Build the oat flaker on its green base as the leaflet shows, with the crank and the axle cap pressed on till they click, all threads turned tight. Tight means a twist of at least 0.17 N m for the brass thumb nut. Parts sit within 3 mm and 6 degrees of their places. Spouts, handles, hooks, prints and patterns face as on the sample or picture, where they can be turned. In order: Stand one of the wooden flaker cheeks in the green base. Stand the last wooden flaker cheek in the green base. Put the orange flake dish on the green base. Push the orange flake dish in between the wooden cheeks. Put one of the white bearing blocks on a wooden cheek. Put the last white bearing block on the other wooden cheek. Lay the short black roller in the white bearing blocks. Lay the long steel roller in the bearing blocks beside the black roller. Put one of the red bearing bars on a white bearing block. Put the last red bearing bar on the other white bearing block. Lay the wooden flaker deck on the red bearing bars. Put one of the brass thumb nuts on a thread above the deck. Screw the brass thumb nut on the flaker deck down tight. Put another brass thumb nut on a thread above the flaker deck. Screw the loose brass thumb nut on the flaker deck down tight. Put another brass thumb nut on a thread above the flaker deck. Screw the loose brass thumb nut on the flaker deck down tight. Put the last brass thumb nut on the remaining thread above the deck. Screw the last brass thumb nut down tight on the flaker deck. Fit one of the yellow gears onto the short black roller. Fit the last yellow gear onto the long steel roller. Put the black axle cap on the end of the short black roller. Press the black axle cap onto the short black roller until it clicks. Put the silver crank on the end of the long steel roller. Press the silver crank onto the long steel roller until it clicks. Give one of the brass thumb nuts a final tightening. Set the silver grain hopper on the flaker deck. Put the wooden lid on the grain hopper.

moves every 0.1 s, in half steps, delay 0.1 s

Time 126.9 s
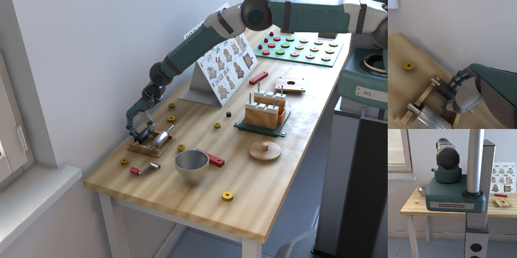C533 R448705555512598485411517541040t515519624i521574625m504574625e539598535

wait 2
Rt500504500i500496500m500496500
hold
Rt500504500i500496500m500496500
Rt500504500i500496500m500496500
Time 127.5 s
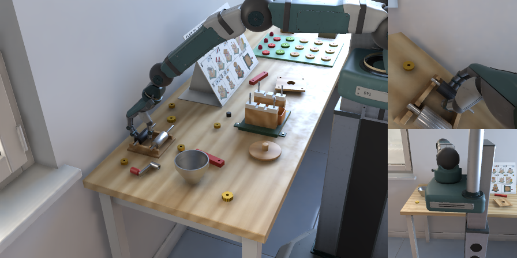C533 R448706555512598485411517541034t515522624i521571625m504572625e539599535

Ri500496500m500496500
Rt500503500i500496500m500496500
Rt500501500i500501500m500496500
Rt500499500i500501500m501500500
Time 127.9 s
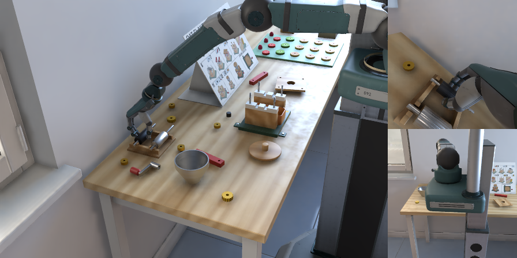C533 R448706555512598485411517541027t515525624i521567625m504567625e539599535

Rt500506499i500496499m500499499
Rt501513497i500491498m500497499
Rt501517495i499489497m500495498
Rt501516496
Ri499489497m500494498
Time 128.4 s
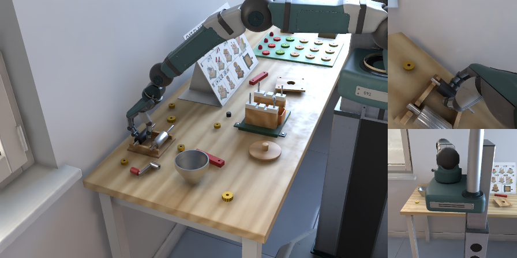C533 R448706555512598485411517541025t515527624i521566625m504567625e539599535

hold
hold
hold
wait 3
R502474501
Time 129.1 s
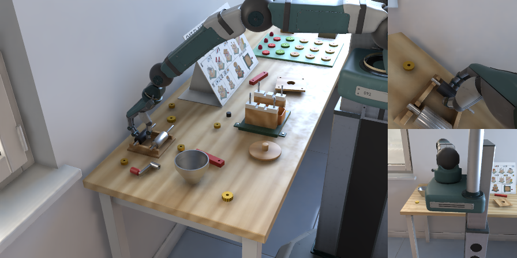C533 R448706555512598485411517541024t515527624i521566625m504566625e539599535

R506450500
R531438494
R562440487
R586446482
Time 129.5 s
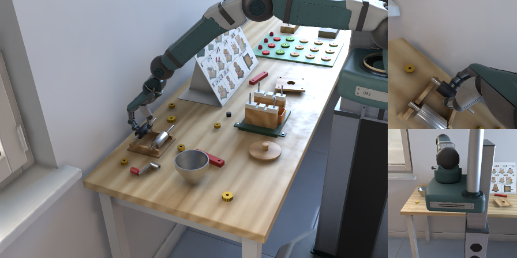C533 R451698555512598485411517541024t515527624i521566625m504566625e540589534

R598454478499502497500
R603458478
R603460478
R603460478499502497500
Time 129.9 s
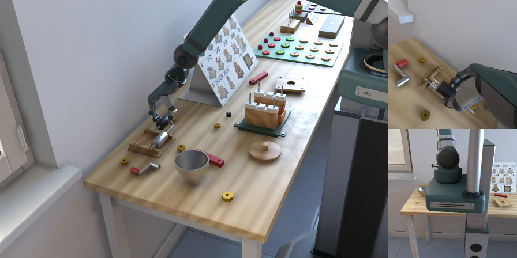C533 R471688550512598485411517542024t515527624i521566625m504566625e548565533

R603460478
R603460478
R601460477501502498500
R602460476
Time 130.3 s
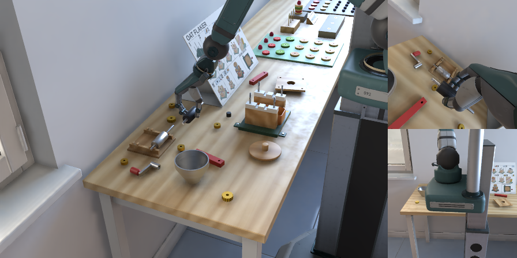C533 R493680545512598484412518543024t515527624i521566625m504566625e558549530

R601460477499502497500
R598460478499504497500
R593464481
R573472485
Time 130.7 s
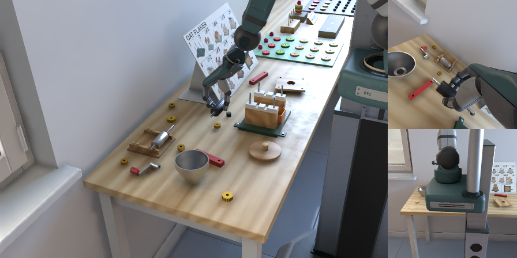C533 R517671540512598484413518545024t515527624i521566625m504566625e575533526

R548480490
R524490495499502497500
hold
R500498500
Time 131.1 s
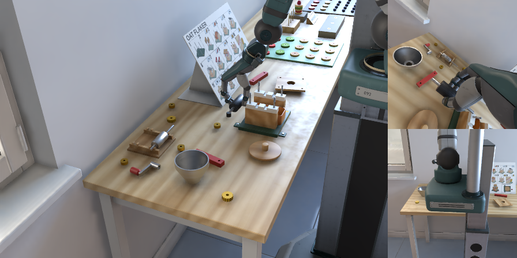C533 R526667538512598484413518546024t515527624i521566625m504566625e580530525

hold
B499500499
B491500492
B479500481
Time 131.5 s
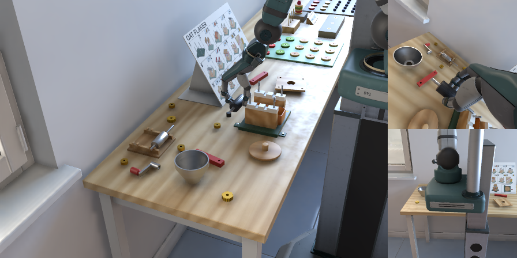C533 R526667538512598483413519546024t515527624i521566625m504566625e580530525

B471501475
B475500479
hold
hold
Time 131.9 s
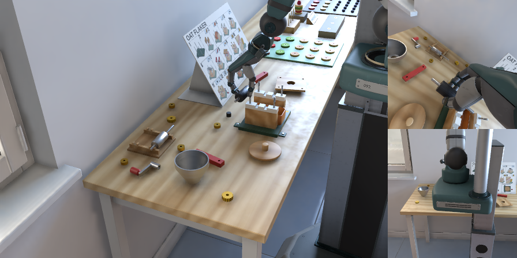C533 R532667553511598482416519551024t515527624i521566625m503566625e585530537

hold
hold
hold
hold
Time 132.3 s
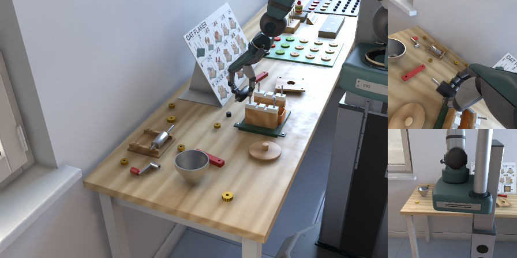C533 R532667553511598483416519551024t515527624i521566625m503566625e585530537

hold
hold
hold
R508498517498498488500
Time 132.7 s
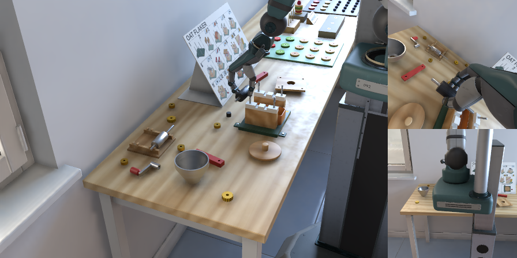C533 R532667553511598483416519551024t515527624i521566625m503566625e585530537

R516500535497498477500
R523500553491496466500
R530500567487494458500
R536502574482494455500
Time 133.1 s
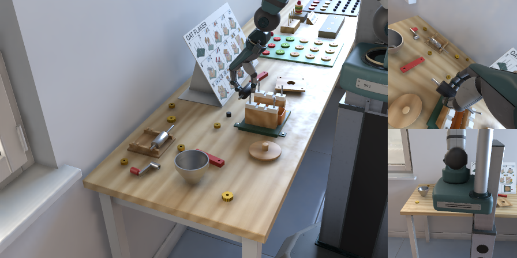C533 R536668559527594480419533549024t515527624i521566625m503566625e585531540

R538506575479492457500
R537510576474492459500
R536520574472492462500
R528546557475494472500
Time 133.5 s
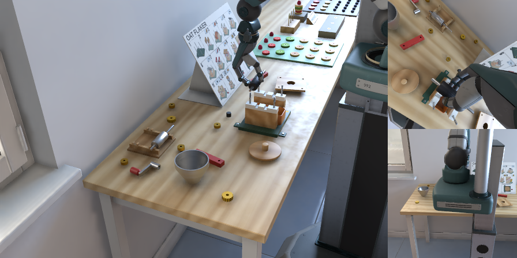C533 R545669574556577468433564537024t515527624i521566625m503566625e580539553

R519568536482496481500
R508568517491498492500
R501552503
R499526497500500500500
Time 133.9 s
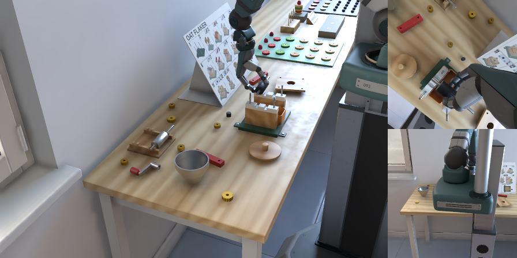C533 R550680583568562460443578525024t515527624i521566625m503566625e573554566

hold
hold
hold
hold
hold
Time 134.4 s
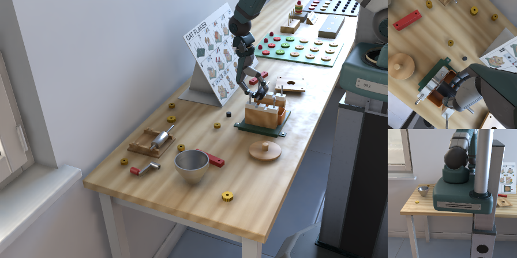C533 R550684583568562460443578525024t515527624i521566625m503566625e571557567

R499498497
hold
hold
hold
R501512498498502495500
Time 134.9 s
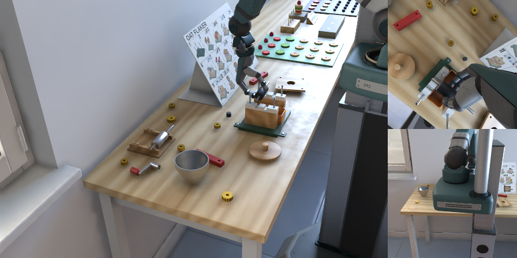C533 R550684583568562460443578525024t515527624i521566625m503566625e571557567

R501524498493504491500
R500526500
R500520500
R501516498500500500500
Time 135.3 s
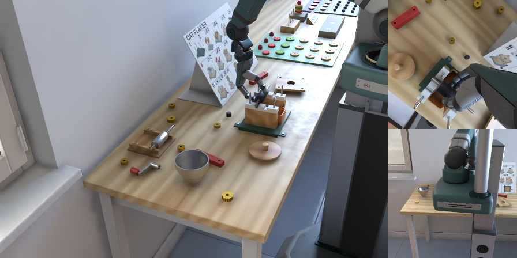C533 R550688583570558457447581523024t515527624i521566625m503566625e569561569

R498516499
R498510499
R500502500
hold
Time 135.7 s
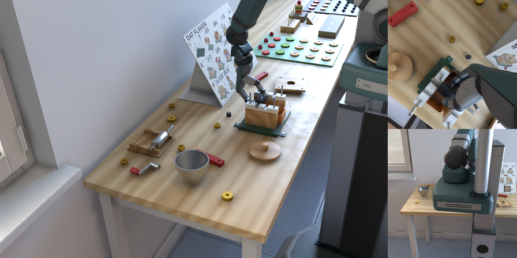C533 R550691582570557457447582523024t515527624i521566625m503566625e568564570

hold
hold
hold
hold
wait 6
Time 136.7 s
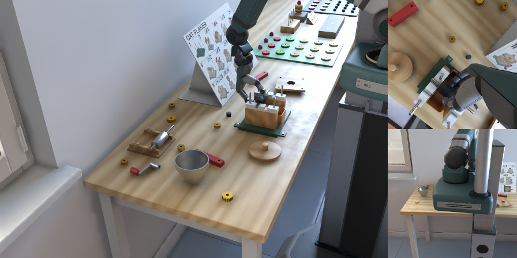C533 R550691582570558457447581523024t515527624i521566625m503566625e568564570

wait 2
R500500500t500508498i500494499m500497499
Rt500501500i500499500m500499500
Rt500498500i500502500m500502500
Rt500496500i500504500m500504500
Rt500496500i500504500m500504500
Rm500503500
Ri500502500m500502500
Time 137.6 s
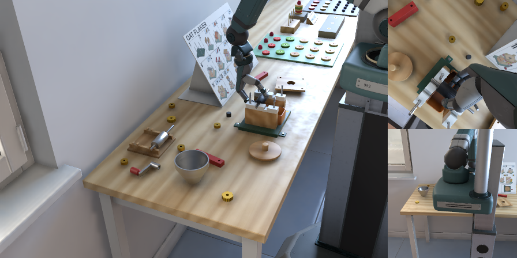C533 R550691582570558457447581523032t515523624i521570625m503570625e568564570

hold
Rt500499500m501501500
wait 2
R483482510t500498500i500502500m500502500
R466460518500496500500
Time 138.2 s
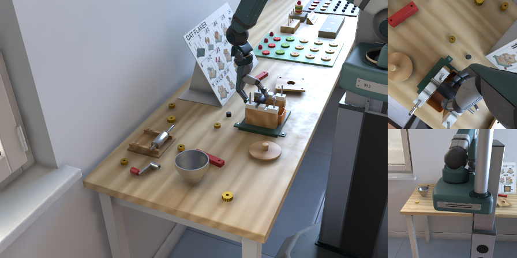C533 R550691583570557457447582523036t515521624i521572625m504572625e568564570

R463440510497488501500
R466432499497478503500
R462450488494466504500
R455476483491456505500
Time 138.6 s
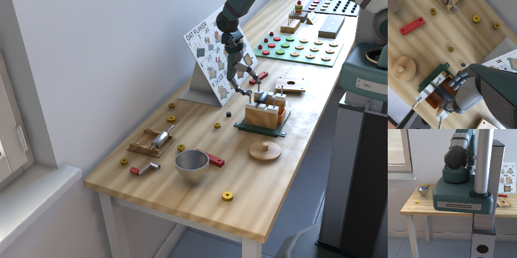C533 R542678584573558465443581515040t515520624i521574625m504574625e568560566

R451492482490452504500
R449498481490452504500
R451500482491452507500
R451502482491452507500
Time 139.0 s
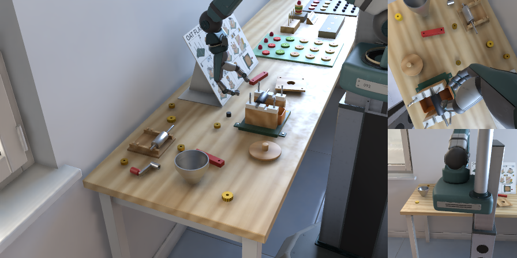C533 R531677581580559488439579488040t515520624i521574625m504574625e563562561

R451504482489452506500
R449504483489452506500
R451506482490452504500
R452506480489452506500
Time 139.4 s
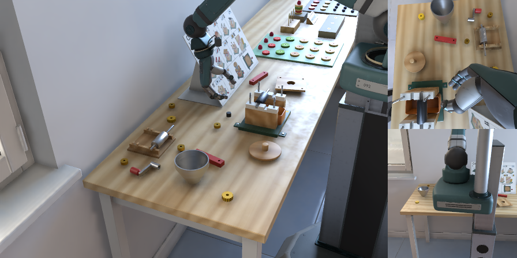C533 R520678578576563512445574460040t515520624i521574625m504574625e557567556

R452506480489452506500
R455504479488452503500
R456504477488452503500
R456506475490452504500
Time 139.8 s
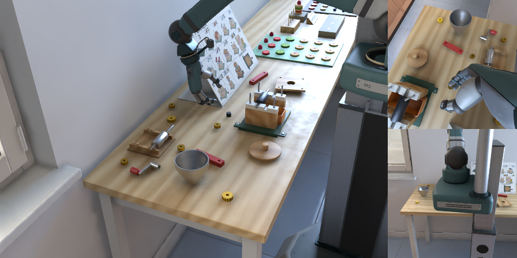C533 R509679574566568533462567437040t515520624i521574625m504574625e551574551

R459506474489452506500
R462504471488452503500
R467504471488452503500
R468506469488452503500
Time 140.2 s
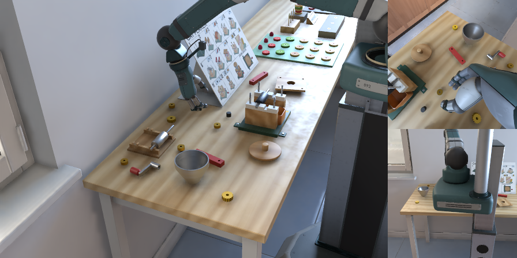C533 R500680569549573547486560421040t515520624i521574625m504574625e547579546

R468506467488452503500
R472506464488452503500
R474504465488452503500
R476504464488452503500
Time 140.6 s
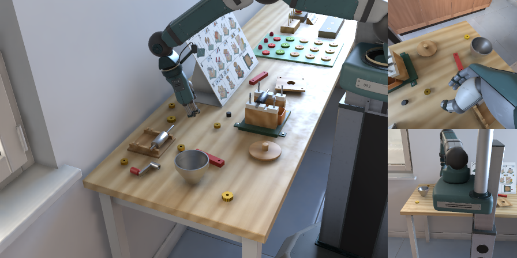C533 R491682561526580554518551416040t515520624i521574625m504574625e545582539

R477504462486452503500
R478506460487452501500
R480506459487452501500
R483504458486452503500
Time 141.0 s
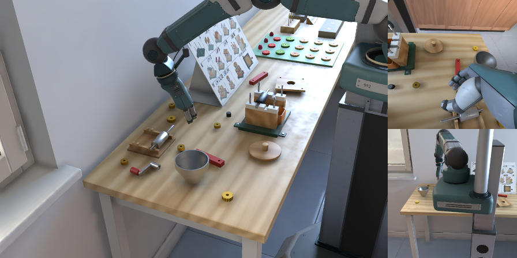C533 R486683553508585552544544422040t515520624i521574625m504574625e543584535

R486504457486452503500
R486504457487454501500
R484506456487454501500
R484506456487452501500
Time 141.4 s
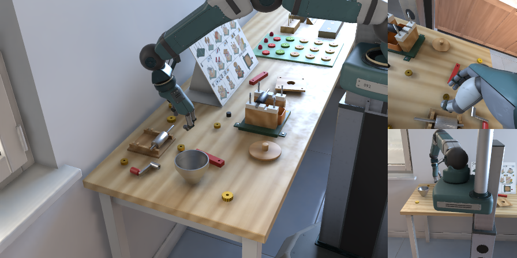C533 R482684543490590543569538438040t515520624i521574625m504574625e543584529

R484506456487452501500
R484506456487452501500
R485506459487454501500
R484506461487456501500
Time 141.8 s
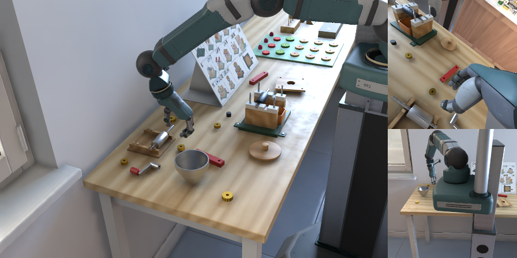C533 R478686533476593527587533463040t515520624i521574625m504574625e542585524

R487504469489464500500
R491502479494476500500
R496502490496488500500
R499500497
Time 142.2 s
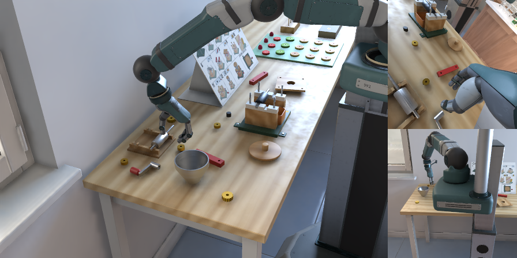C533 R475687526472595514593531481040t515520624i521574625m504574625e541587521

hold
hold
hold
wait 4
B503500495
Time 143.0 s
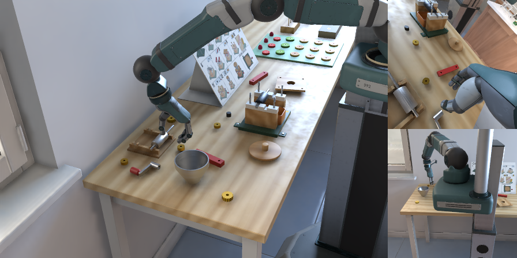C533 R475687526471595514593531482040t515520624i521574625m504574625e541587521

B512500482
R499502502 B524499466
B535499455
R497502501 B540499450
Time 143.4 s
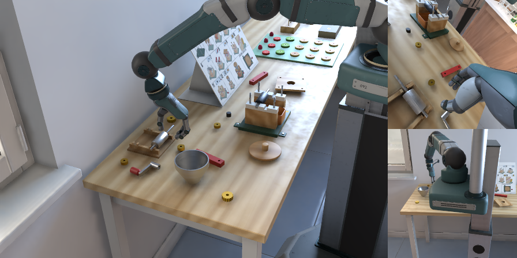C533 R473687533472595515592531475040t515520624i521574625m504574625e538587523

B540499448
B535499452
B526500465
B513500483
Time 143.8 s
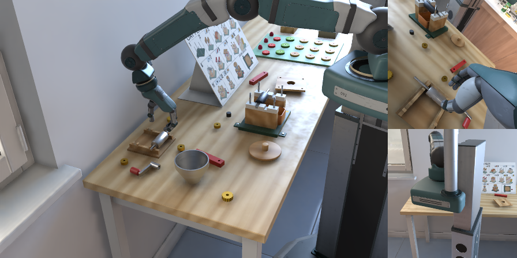C533 R464687546475595520587531461040t515520624i521574625m504574625e527587525

R502498496
R503498497
hold
hold
